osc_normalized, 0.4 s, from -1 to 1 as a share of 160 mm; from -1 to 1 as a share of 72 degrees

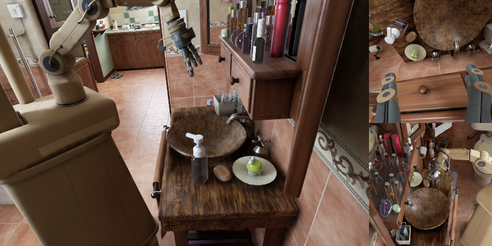R 370 -350 366, 20 -31 -93, 84 55 0, 106, tips 0 -64 123, 10 63 123, -10 62 123. Camera -150 -852 564, 58 64 -49, 71 -70 -7

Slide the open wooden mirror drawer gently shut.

done
